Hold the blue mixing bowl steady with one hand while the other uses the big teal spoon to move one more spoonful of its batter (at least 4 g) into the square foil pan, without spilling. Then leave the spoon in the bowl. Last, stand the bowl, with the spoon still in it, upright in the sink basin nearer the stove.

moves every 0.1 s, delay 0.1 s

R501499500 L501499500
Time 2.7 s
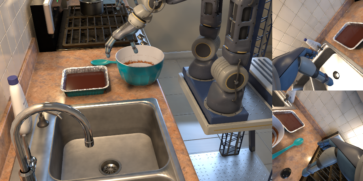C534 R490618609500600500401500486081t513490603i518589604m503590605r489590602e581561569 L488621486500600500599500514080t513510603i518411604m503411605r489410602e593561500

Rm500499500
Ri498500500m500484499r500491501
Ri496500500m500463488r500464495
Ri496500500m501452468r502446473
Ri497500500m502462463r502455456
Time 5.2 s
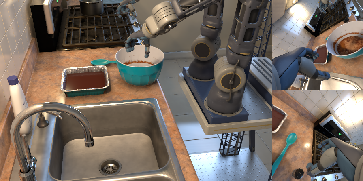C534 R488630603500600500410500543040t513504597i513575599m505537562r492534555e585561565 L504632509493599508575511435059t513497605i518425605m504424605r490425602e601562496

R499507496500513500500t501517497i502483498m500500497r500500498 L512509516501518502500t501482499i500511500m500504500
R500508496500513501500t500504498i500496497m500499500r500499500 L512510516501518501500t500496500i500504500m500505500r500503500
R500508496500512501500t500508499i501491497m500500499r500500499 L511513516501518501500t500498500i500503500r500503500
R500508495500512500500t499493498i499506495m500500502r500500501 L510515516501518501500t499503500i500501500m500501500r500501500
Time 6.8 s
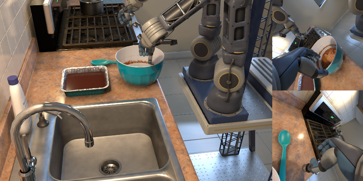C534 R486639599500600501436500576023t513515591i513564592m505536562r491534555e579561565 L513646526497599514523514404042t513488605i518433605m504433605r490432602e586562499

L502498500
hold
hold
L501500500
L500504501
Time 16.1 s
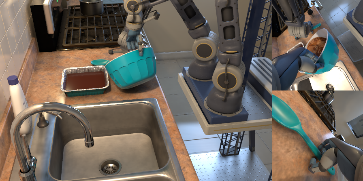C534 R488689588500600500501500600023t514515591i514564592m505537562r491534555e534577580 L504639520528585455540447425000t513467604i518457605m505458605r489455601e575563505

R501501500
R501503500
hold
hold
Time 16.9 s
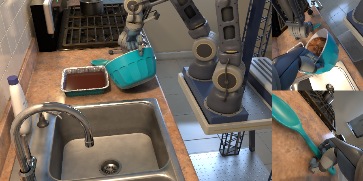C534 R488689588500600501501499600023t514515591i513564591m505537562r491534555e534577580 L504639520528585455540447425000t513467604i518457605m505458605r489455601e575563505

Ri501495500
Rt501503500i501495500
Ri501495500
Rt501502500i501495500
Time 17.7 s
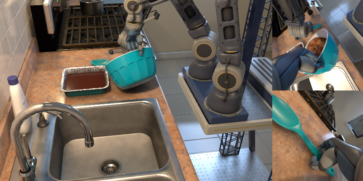C534 R488689588500600500501500600010t514522591i515553592m505537562r491534555e534577580 L504639520528585455540447425000t513467604i518457605m505458605r489455601e575563505

Rt500503498i501496497m500500498r500500499
Rt500506497i501494496m500500497r500500497
hold
Rt500507498i501492497m500500497
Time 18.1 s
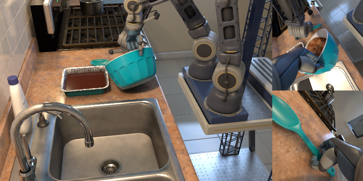C534 R488689588500600500501500600009t515523590i515552591m505537561r491534554e534577580 L504639520528585455540447425000t513467604i518457605m505458605r489455601e575563505

Rm500500497r500500498
Rr500500498
Rm500500497r500500498
R501498500
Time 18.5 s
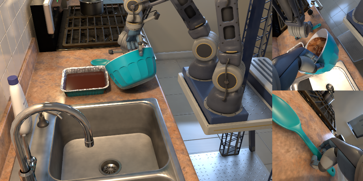C534 R488689588500600500501500600008t514524591i515552592m505537557r492534551e534577580 L504639520528585455540447425000t513467604i518457605m505458605r489455601e575563505

R501496500m500500498r500500498
R501494500m500500498
R501490500
R500484500500499500500m500501498r500501498
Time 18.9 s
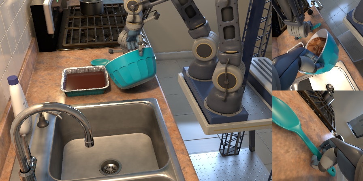C534 R488688588500600500501500600008t514524591i515552592m505537555r492534549e535576580 L504639520528585455540447425000t513467604i518457605m505458605r489455601e575563505

R498473503500497500500
R496462506500495500500
R496457507500494500500
R496457507500494500500r500501499
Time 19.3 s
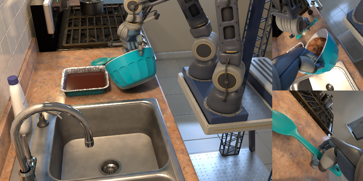C534 R487677589500600501497499600008t514524591i515552592m505538553r492535547e544571578 L504639520528585455540447425000t513467604i518457605m505458605r489455601e575563505

R495459507500493500500
R495462507500492500500
R494470505500489500500
R493479503500486500500
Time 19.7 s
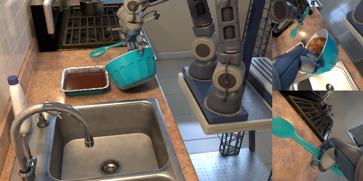C534 R484659592501600500486500599008t514524591i515552592m505538553r491536547e556566575 L504639520528585455540447425000t513467604i518457605m505458605r489455601e575563505

R493484503501484500500
R493486502501483500500
R492488501501482499500
R492488501501482499500
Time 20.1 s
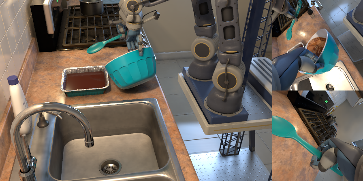C534 R481652593501600502464499593008t514524591i515552592m505538553r491536547e562564573 L504639520528585455540447425000t513467604i518457606m505458605r489455601e575563505

R492488502500482500500
R493488502500482500500
R493487502501482500500
R492487502501482499500
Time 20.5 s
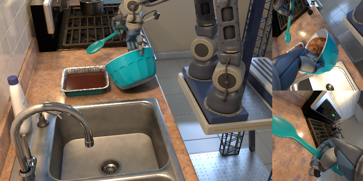C534 R477647594502600503440499580008t514524591i515552592m505538553r491536547e566563572 L504639520528585455540447425000t513467604i518457606m505458605r489455601e575563505

R492488501500483499500
R493488501500483499500
R493488501501482500500
R493489500501482500500
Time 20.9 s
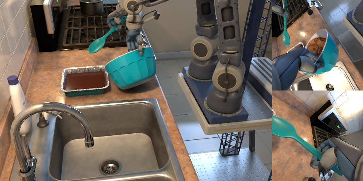C534 R473642595503600504421499561008t514524591i515552592m505538553r491536547e568563572 L504639520528585455540448425000t513467604i518457606m505458605r489455601e575563505

R494491499502482499500
R494492498502482499500
R495494496502482499500
R496496495503482499500
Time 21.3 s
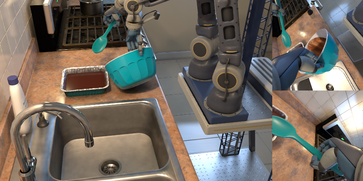C534 R469638594502600508407499537008t514524591i515552592m505538553r491536547e569563573 L504639520528585455540448425000t513467604i518457606m505458605r489455601e575563505

R496496494503482499500e499501508
R496497493503483500500
R497499493503483500500
R497500490504482499500
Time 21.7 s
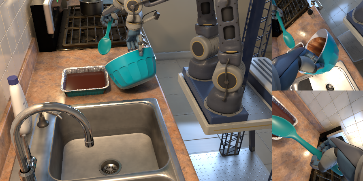C534 R467637592500599513401499511008t514524591i515552592m505538553r491536547e569563575 L504639520528585455540448425000t513467604i518457606m505458605r489455601e575563505

R497500491504482499500
R498500490504483499500
R498500491504483500500t501507497
R497500490504482500500
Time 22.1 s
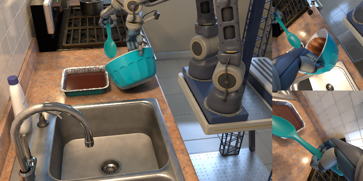C534 R465637588498598518401500485008t514524591i515552592m505538553r491536547e568563578 L504639520528585455540448425000t513467604i518457606m505458605r489455601e575563505

R497500491504482499500
R498500491504483499500 Lt503467480i497523487m500512492r501504499
R498501491503483499500
R498500491503483500500
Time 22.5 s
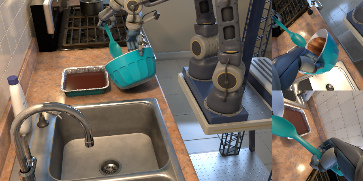C534 R464638584493597523409503459008t514524591i515552592m505538553r491536547e566564583 L504639520528585455540448425000t513467604i518457606m504458605r489455601e575563505

R499500493503487500500 Lm501510494
R500500495502492500500
R500499497
R501498500500499500500 Lm502508496r501504498
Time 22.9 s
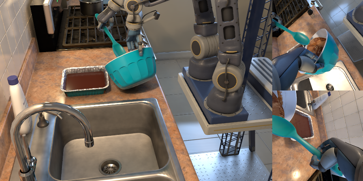C534 R463639581488596526418505442008t514524591i515552592m505538553r491536547e565566587 L504639520528585455540448425000t513467604i518457606m502458605r490456602e575563505

R501499500
hold
hold
L502499499
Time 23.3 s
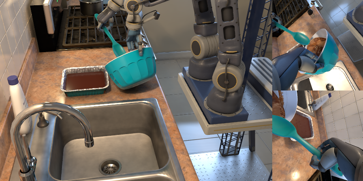C534 R462638581488596526419505442008t514524591i515552592m505538553r491536547e565566588 L504639520528585455540448425000t513467604i518457606m501458605r490456602e575563505

L502500498
L503501496501500501500
L504502495502500501500
L505502494502500501500
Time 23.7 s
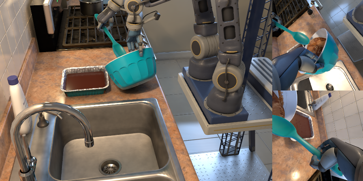C534 R462638581488596526419505442008t514524591i515552592m505538553r491536547e565566588 L504640519527585456540448424000t513467604i518457606m501458605r490456602e576563505

L505502494502500501500
L504501496
L503500498501500501500i497523487m503509495r500503499
hold
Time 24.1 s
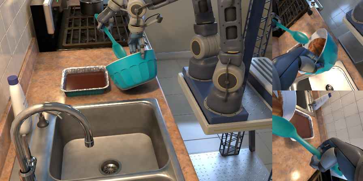C534 R462639581488596526419505442008t514524591i515552592m505538553r491536547e565566588 L506641517526587458541451423000t513467604i518457606m501458605r490456602e578563504

L501499499m502510494
Lm499513492r500504498
hold
R502499499 L501499500m502510494
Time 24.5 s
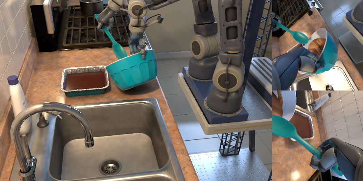C534 R462639581488596526419505442008t514524591i515552592m505538553r491536547e565566588 L506641516526587459541452423000t513467604i518457606m503458605r490456602e579563503

R504502496502501499500
R507506492504502499500
R511512485506504500500 Lm503508495r501504498
R515517481508506500500
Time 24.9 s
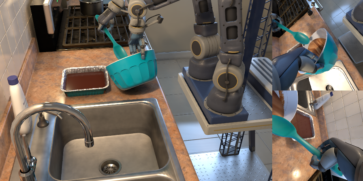C534 R464640579489595529418508443008t514524591i515552592m505538553r491536547e565565585 L506641516526587459541452423000t512467604i518457606m501458605r489456602e578563503

R517518478509507500500
R517519478508507500500 Lm500511493
R514519480505504500500
R511519484502502500500
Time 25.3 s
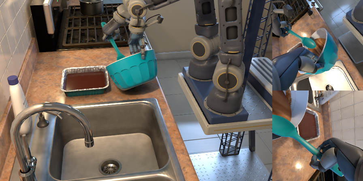C534 R470648571492591541413514453008t514524591i515552592m505538553r491536547e567563573 L506641516526587459541452423000t513467604i518457606m505458605r490456602e578563503

R507518489498501499500
R505517494495500497500
R502515499493500495500
R500514501492500494500
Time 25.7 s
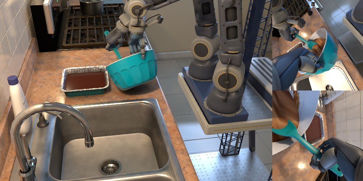C534 R474657566495592540413515454008t514524591i515552592m505538553r491536547e564564573 L506641516526587459541452423000t513467604i518457606m504458605r490456602e578563503

R500513501490500493500
R500513501489500493500e485509530
R501512498488500492500e485511534
R504511495486500491500
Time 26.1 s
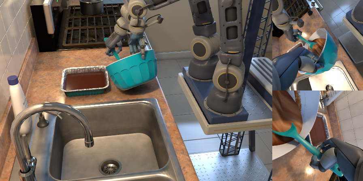C534 R474663566504596527414518451008t514524591i515552592m505538553r491536547e558567582 L506641516526587459541452423000t513467604i518457606m504458605r490456602e579563503

R506509492485501490500
R508508489485500490500
R509505486485500490500
R509502487485500490500
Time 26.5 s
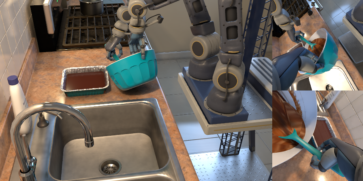C534 R476668562519598507417519448008t513524591i515552592m505538553r491536546e552572597 L506641516526587459541452423000t513468604i518458605m504459604r490457601e579562503

R503496497488499492500 Lm500508495r500502499
R495491510492499494500t504507497i501492497
R489487519495500497500
R488486521497501498500 Lt504465479m501507496
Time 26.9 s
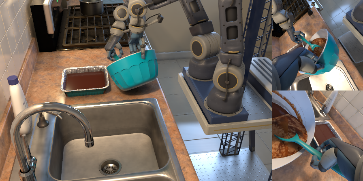C534 R476666561531595490420520444008t514524591i515552593m505538553r491536546e549579608 L506641516526587459541451423000t512468604i518459605m503459604r490457601e579563503

R491489516
R495493510499500499500 Lm502506497
R498496505
hold
